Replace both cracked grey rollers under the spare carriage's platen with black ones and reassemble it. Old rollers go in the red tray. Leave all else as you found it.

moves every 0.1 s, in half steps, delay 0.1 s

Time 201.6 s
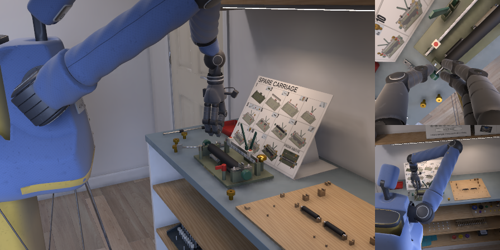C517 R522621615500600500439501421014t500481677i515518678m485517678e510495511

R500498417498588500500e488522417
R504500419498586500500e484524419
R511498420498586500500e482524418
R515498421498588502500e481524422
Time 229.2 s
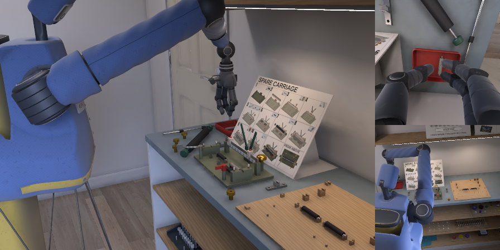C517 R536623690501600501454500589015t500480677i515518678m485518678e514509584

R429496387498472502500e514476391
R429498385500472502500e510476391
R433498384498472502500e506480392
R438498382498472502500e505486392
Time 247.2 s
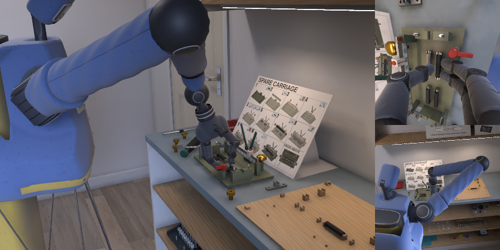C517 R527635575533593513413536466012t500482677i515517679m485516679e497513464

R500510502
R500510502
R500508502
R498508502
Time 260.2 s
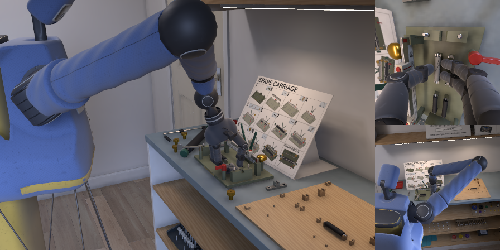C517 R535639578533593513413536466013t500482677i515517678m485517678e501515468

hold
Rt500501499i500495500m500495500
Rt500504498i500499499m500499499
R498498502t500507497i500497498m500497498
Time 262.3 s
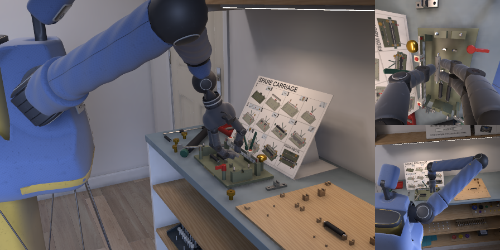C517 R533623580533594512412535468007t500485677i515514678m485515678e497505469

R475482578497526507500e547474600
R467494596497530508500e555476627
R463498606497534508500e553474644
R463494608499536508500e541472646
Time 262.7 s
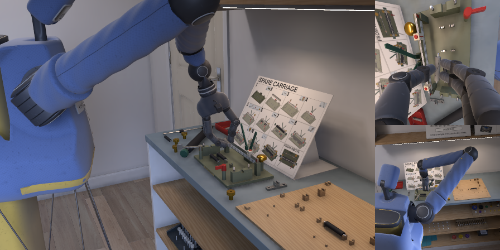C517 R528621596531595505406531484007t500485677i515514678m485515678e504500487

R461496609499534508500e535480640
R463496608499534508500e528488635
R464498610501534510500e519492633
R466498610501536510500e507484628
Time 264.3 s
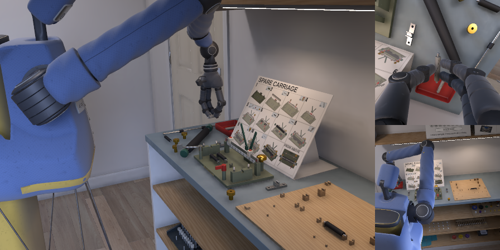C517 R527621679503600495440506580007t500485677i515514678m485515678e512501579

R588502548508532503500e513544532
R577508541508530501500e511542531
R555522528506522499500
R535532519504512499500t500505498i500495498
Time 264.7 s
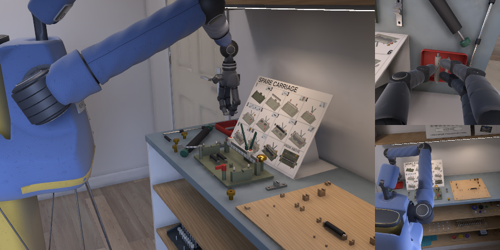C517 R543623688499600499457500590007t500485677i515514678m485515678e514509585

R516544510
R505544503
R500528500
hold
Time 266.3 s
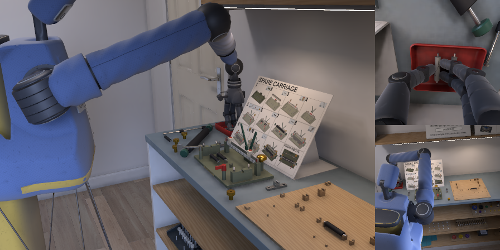C517 R545642689500600500459500591008t500484677i515514678m485515678e518521587

Rt500498500i500502500m500502500
Rt500497500i500503500m500503500
hold
Rm500501500
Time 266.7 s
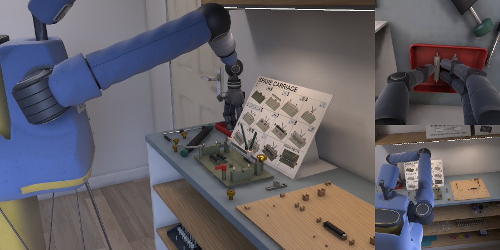C517 R545642689500600500459500591014t500481677i515517678m485517678e518521588

hold
Rt500500499
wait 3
R498472500
R496444501
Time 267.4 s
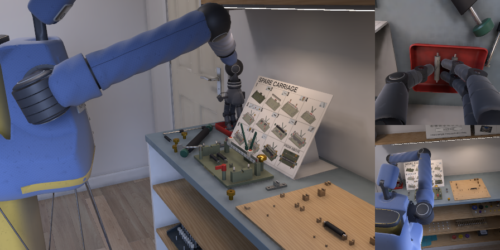C517 R545642689500600500459500591014t500481676i515518678m485518678e518520587

R487418496
R472414490500498500500t500499500i500501500m500501500e484446484
R450426479500492500500
R429448470498484500500
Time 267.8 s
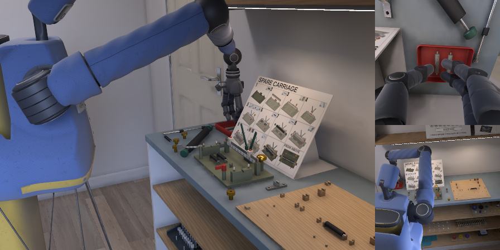C517 R542626688501600501458500591015t500480676i515518678m485518678e515509582

R405472457498480500500
R387490448498476502500e504476445
R385498434500474502500e507480434
R397498420498472502500e507482426
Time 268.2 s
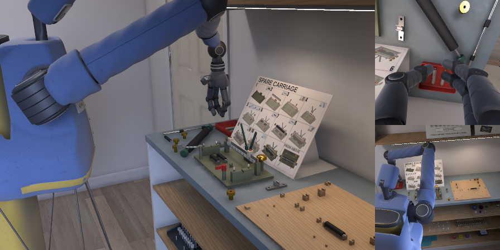C517 R522621678501600500445500583016t500480676i515518678m485518678e515503570

R427498403498472502500e508484414
R458500389498472502500e508486400
R490500376498472502500e509492381
R513500369498474502500e504496374
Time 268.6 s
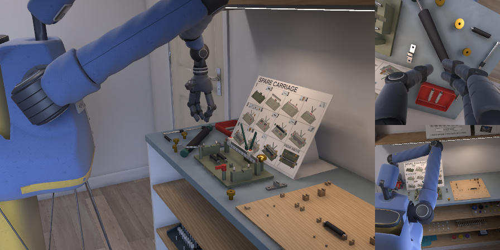C517 R509621657502600501429501571016t500480676i515518679m485518678e516499550

R529500366498474502500e497496369
R534500370498476502500e491498372
R536498371498476502500e486500375
R536498371498476500500e480502378
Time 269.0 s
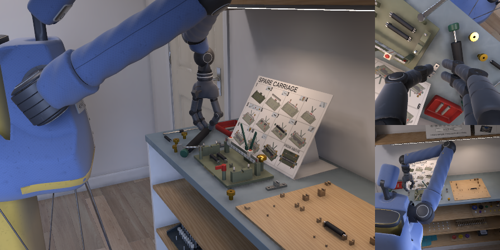C517 R516621630500600501418500557016t500480676i515518679m485518678e514498522

R536498371498476500500e474504378
R536498371498476500500e470508379
R536498371498476500500e465510382
R538498371498476498500e459510387
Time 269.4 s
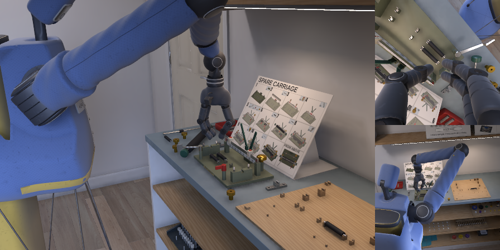C517 R523621606500600501410499543016t500480676i515518679m485518678e509498502

R540498373498476498500e458514391
R542498375498476498500e455516399
R549498378498476498500e456518407
R553498379498476498500e455520414
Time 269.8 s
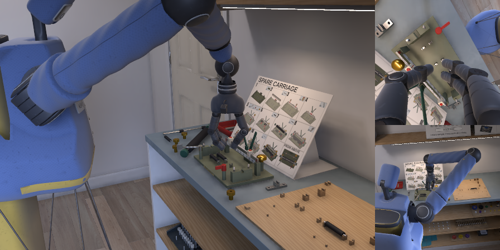C517 R533621575500600501403500525016t500480676i515518678m485518678e498502474

R559496380498476498500e457518423
R562498382498476498500
R566496385498476498500
R570496385496476499500e471516456
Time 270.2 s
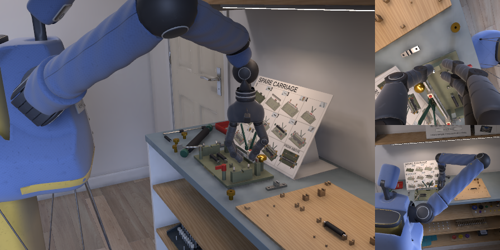C517 R544621553500600501400500509016t500480676i515518678m485518678e490505461

R572496386496476499500e477512465
R573496388498476498500e479514469
R572496386498476498500e484514474
R570498387497478496500e489512481
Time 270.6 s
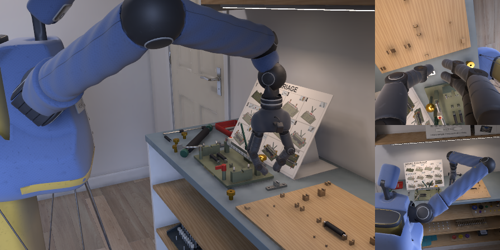C517 R559621529499600501400499491016t500480676i515518678m485518678e484508452

R572496386497478496500e494510489
R573496388498476498500e501510496
R571496391498476498500e508510503
R569498393495478497500e513506508
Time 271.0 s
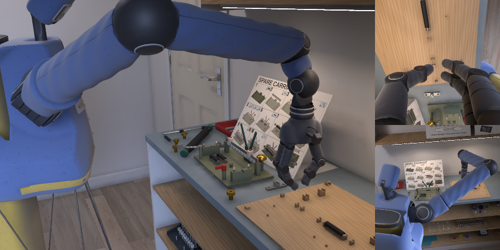C517 R575621502499600501404499472016t500480676i515518678m485518678e482510449

R556502411495480497500e516508510
R543506433497484496500e519522505
R528520457498490498500e518540497
R519530475e518542495
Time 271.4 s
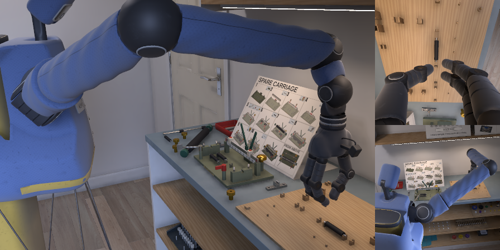C517 R586623484499600501408500460016t500480676i515518678m485518678e485514449

R508542489e516534498
R503540495e512524500
R498526500
hold
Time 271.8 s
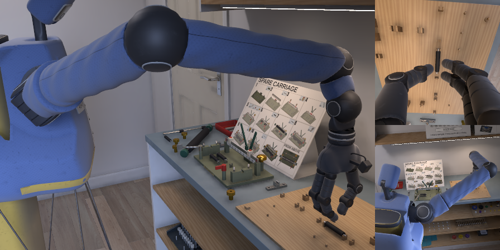C517 R589631482499600500409500459016t500480676i515518678m485518678e486518449

hold
hold
hold
hold
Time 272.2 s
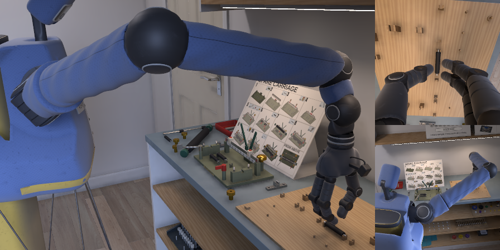C517 R589632482500600500409500459016t500480676i515518678m485518678e487519449

R498510500
R498520498e507530493
R497526496e506538489
R497522496e507536491
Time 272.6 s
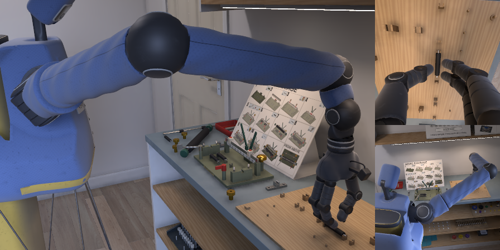C517 R589636481500600500409500459016t500480676i515518678m485518678e487523447

hold
hold
R497496505
hold
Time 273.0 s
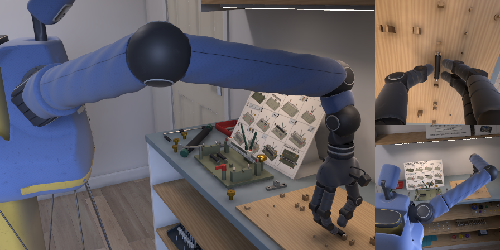C517 R588638481500600500409500459016t500480676i515518678m485518678e487525447

R498498500
hold
hold
R498494500
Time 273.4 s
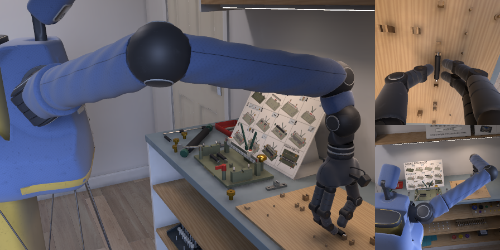C517 R589638481500600500409500459016t500480676i515518678m485518678e487525447

hold
hold
R498498502
hold
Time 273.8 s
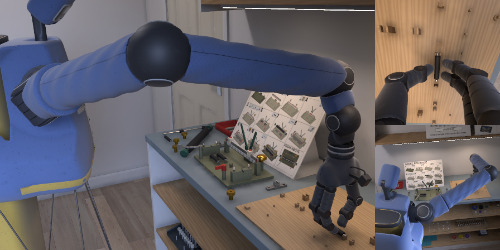C517 R589638481500600500409500459016t500480676i515518678m485518678e487525447

R498498502
R496502503
R496506503
R496508503
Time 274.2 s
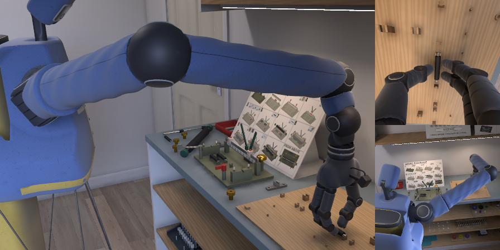C517 R589639481500600500409500459016t500480676i515518678m485518678e488525447

R498504502
hold
hold
hold
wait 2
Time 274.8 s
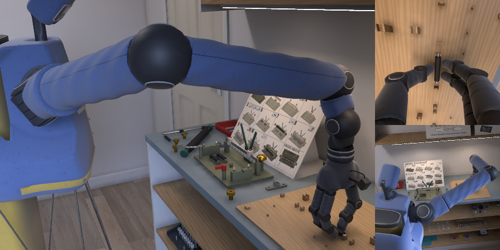C517 R589640481500600500409500459016t500480676i515518678m485518678e488526447

R496496503
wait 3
Rt500505500i500494500m500495500
hold
Rt500505500i500494500m500495500
Rt500499500i500499499m500498500
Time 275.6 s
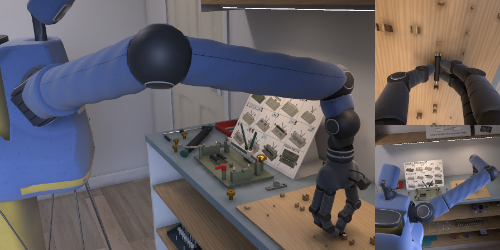C517 R589640481500600500409500459009t500483677i515515679m485515678e488526447

Rt500503499i500497499m500498499
Rt500505498i500496498m500497498
hold
Rm500497499
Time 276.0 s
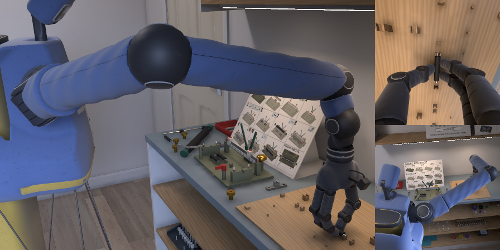C517 R589640481500600500409500459008t500484677i515514678m485514678e488526447

hold
hold
R496488503i500496499
R498480502
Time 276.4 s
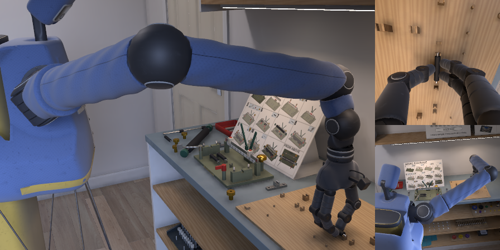C517 R589640481500600500409500459008t500484677i515514678m485514678e488526447

R498464502
R496450503
R495432507
R492424513
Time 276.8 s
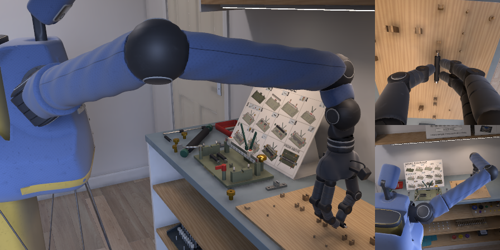C517 R588633481500600500409500459008t500484677i515514679m485515678e486523446

R482434531502500498500
R469458551503500493500e482486488
R454478573503500492500
R447490591503500492500
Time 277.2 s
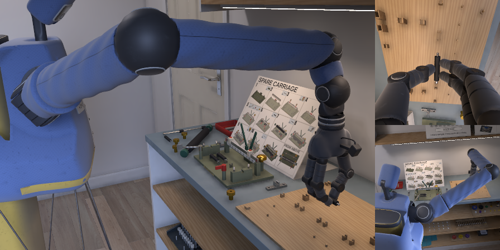C517 R583621491504600501409505459008t500484677i515514679m485515678e481518444

R442496601505502491500
R442498603507502491500e488508486
R440496602507502491500e490506489
R440496602507500491500e495504495
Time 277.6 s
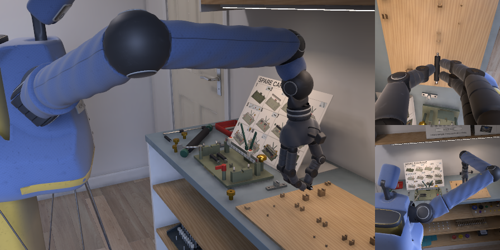C517 R573621509510599504409511460008t500484677i515514679m485515678e478519441

R440496604507500491500e500504498
R440496604507502491500e505500503
R440498604507502491500e509498509
R440498604507500491500e514496516
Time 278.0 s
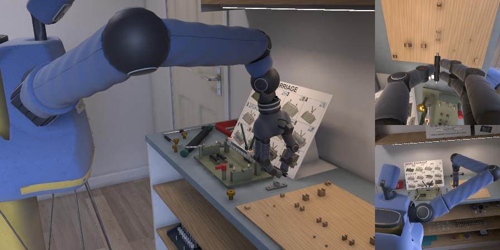C517 R559621533519598507410520462008t500484677i515514679m485515678e479517442

R440498602505500491500e519494519
R440496602505502491500e524490527
R440496604507502491500e529488534
R440498604507500491500e532486540
